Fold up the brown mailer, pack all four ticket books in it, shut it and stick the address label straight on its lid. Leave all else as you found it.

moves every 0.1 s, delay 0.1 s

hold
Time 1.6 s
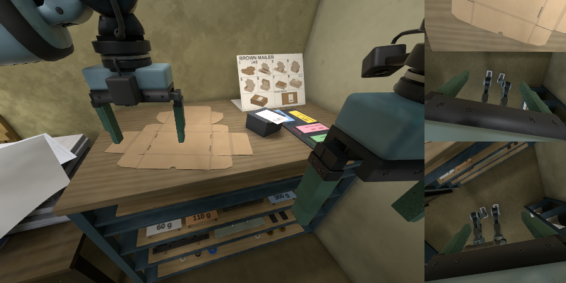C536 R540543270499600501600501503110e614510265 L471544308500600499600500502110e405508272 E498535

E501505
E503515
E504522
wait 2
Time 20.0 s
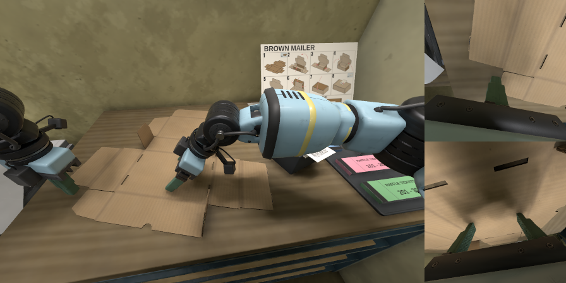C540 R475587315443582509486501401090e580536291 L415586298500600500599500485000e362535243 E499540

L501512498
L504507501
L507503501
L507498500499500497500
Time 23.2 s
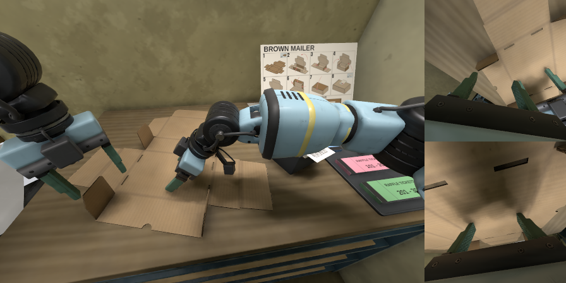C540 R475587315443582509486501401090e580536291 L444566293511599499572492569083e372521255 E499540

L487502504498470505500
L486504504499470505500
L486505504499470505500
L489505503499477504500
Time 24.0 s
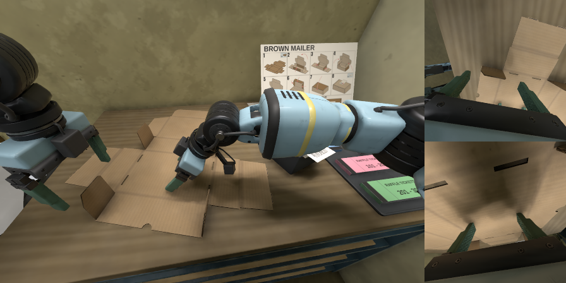C540 R475587315443582509486501401090e580536291 L437567294500600500515500599104e371521254 E499540

hold
L499504501
L499518501
L499532502e498509501
L499535504
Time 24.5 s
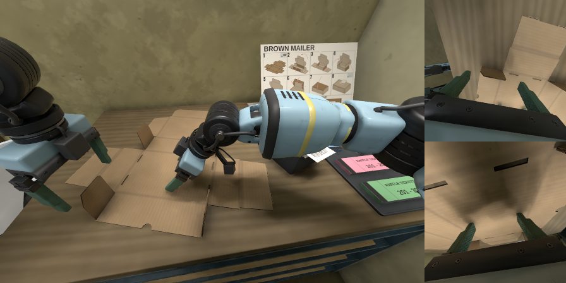C540 R475587315443582509486501401090e580536291 L436570294500600500515500599104e371522254 E499540

L500529506
L501517510
L501504514
L501496512
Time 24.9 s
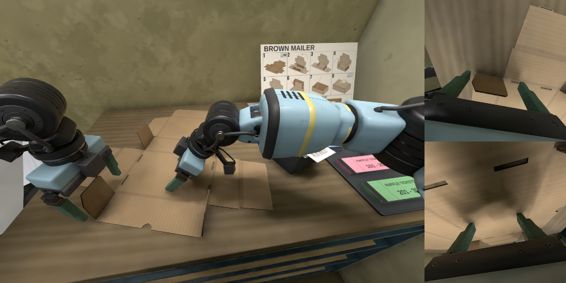C540 R475587315443582509486501401090e580536291 L437582296500600500515500599104e371526256 E499540

L501493509500500500495
L501489511
L501487513501499500489
L501486516
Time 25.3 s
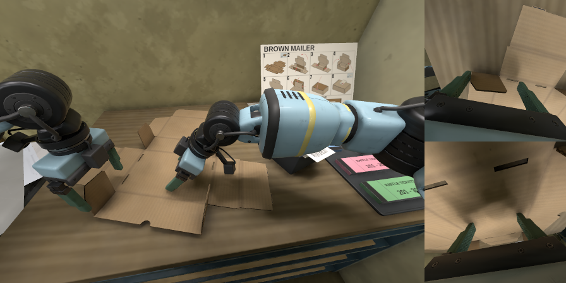C540 R475587315443582509485501401091e580536291 L437579300500600499515501599101e373525258 E499540

L502486520502500499491
L503489524e509493508
L503494526502500500492e511493510
L503499528e511496511
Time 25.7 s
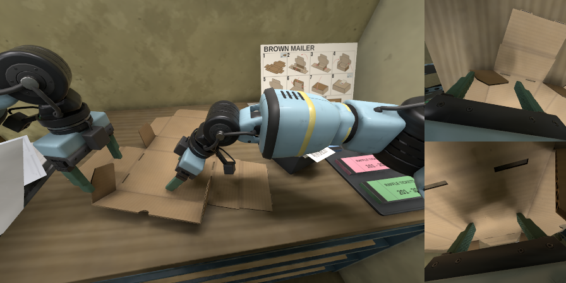C540 R475587316443582510484501401091e580536291 L438573306500600498515501599088e376522261 E499540

L503505529502500500495e511500512
L502511530e512502513
R500514498499499497470 L502514528
R500501498 L501513518
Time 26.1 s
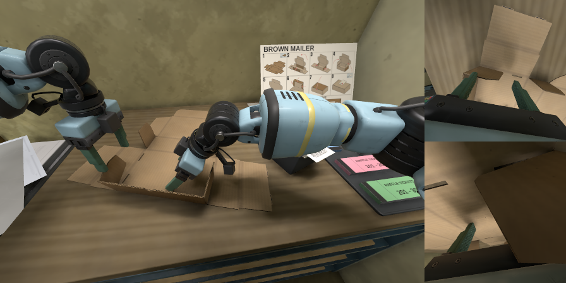C540 R475587316443581510484501401091e580536291 L440571316500600499515501599076e382521266 E499540

R500485500e496486499
R498465500499499498500 L499508502
R499453499500499498482
R499456492
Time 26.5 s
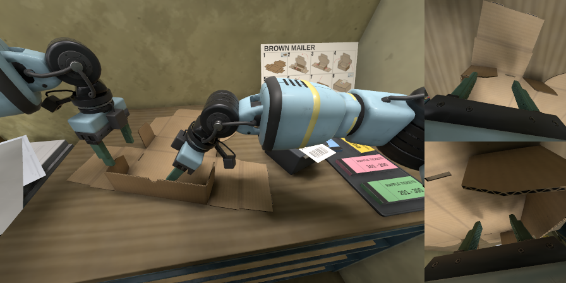C540 R475580315445583508485500401061e579531290 L441573320500600499515501599076e384521268 E499540

R497462484500500498500
R495477470
R493494459499500498500
R493514464498500492500e486487498
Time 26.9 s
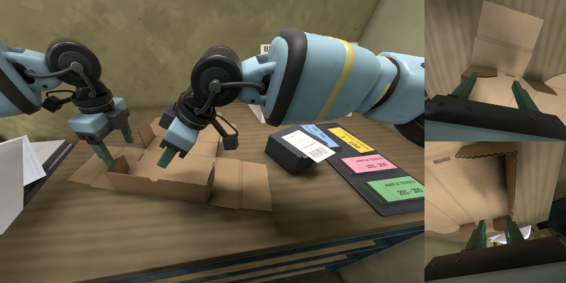C540 R474564307447584508485501401043e578521288 L441573321500600499515501599076e384521268 E499540

R492529476498500486500e472489500
R491540489498500482500
R492544499497500480478
R494538502497500483500
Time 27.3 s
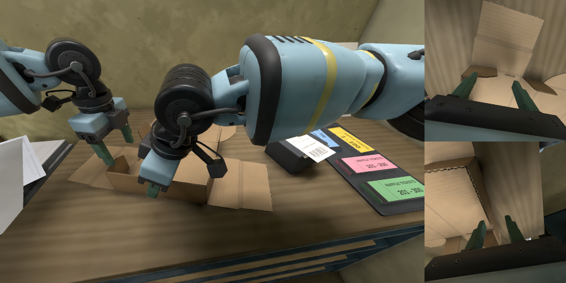C540 R471574296463593506485500401043e567517288 L441573321500600499515501599076e384521268 E499540

R496528502498500488479
R498518501499500494500
R499513500 L499508500
R499509501
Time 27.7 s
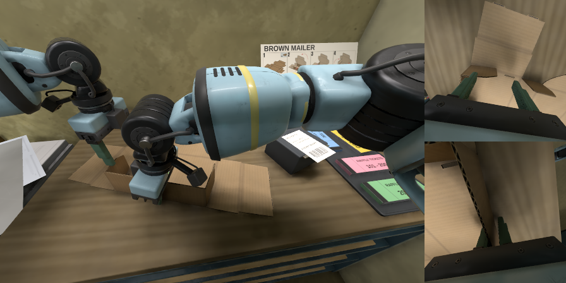C540 R469587296481598502485500401013e555521289 L440573321500600499515501599076e384521268 E499540

R499510501501500500487 L499506501
R499513501 L500496508
R499515497 L501485517
R499516498 L503484531
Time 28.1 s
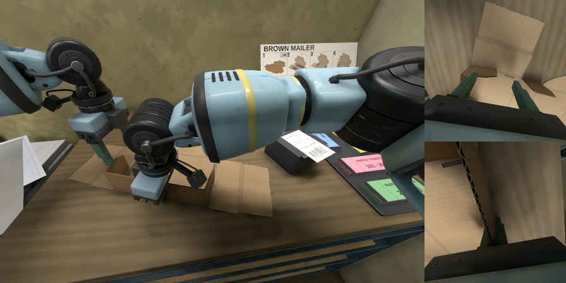C540 R469588297481598504484501401004e554521289 L440572322499600499515501599076e385521269 E499540

L505491541
R499516498498498500500 L506499547
L506501546
L504502535
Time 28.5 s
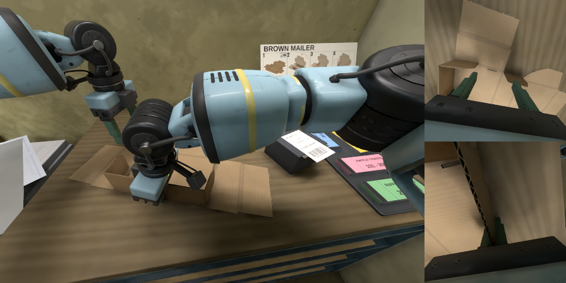C540 R469588297481598505483502401003e554521289 L443567337500600500515500599076e396520276 E499540

L502502522
L500501511
hold
L499501502
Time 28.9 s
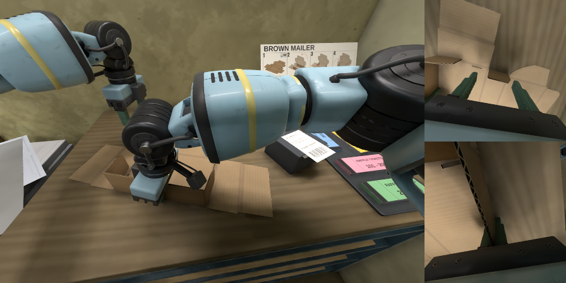C540 R469588297481598505483502401003e554521289 L444568347500600500515500599076e405521282 E499540

hold
L500504502500500499528
L504518503499503500500
L507532504499505500500e502511503
L505536502500504500500
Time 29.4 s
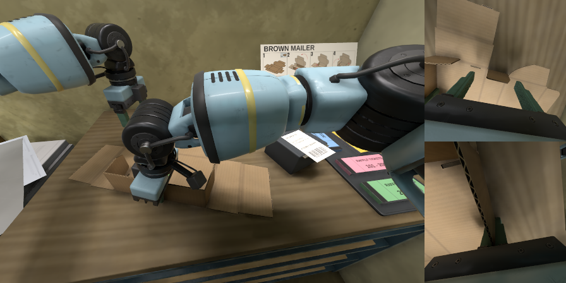C540 R469588297481598505483502401003e554521289 L445570348500600500517500599095e405523282 E499540

L500530498
L497517493
L497504490
L497496491
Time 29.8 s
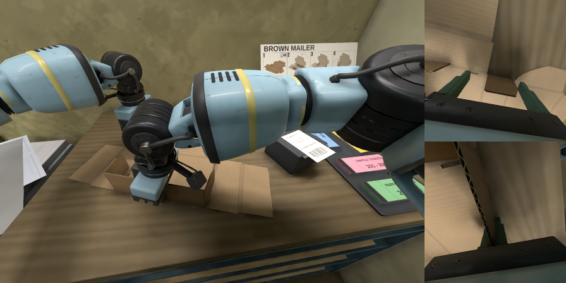C540 R469588297481598505483502401003e554521289 L446582346500600500520500598104e403527282 E499540

L498494493499500500495
L497491493
L497488490499500500493
L497487487
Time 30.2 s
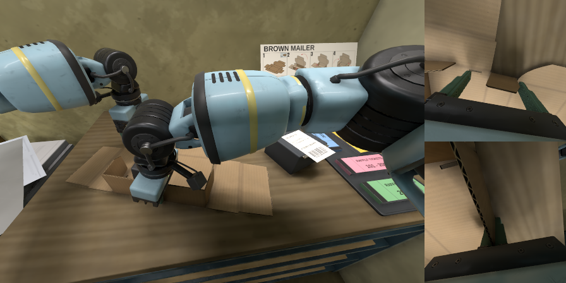C540 R469588296480598504484501401003e554521289 L445579343500600501520499598101e400525280 E499540

L496488484498500500490
L495491480
L494495477497500500493
L494501475
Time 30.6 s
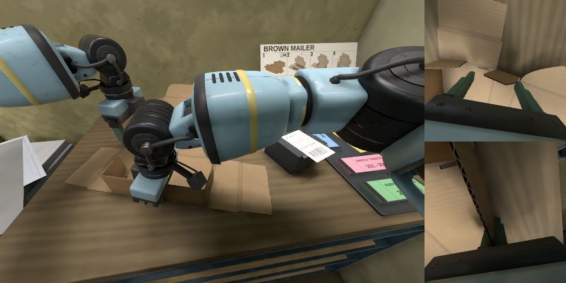C540 R469588296480598504485501401003e554521289 L444572338500600503520497598087e395522277 E499540

L493507475497500501495e484499488
L492515472e483500487
L492521471
L494521481
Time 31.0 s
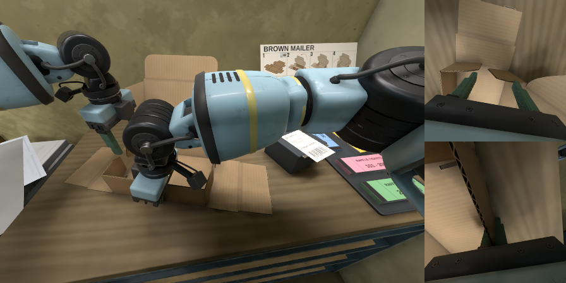C540 R469588297480598504485501401003e554521289 L442571327500600504520496598077e387520271 E499540

L497517494
hold
hold
R501512502498499499521
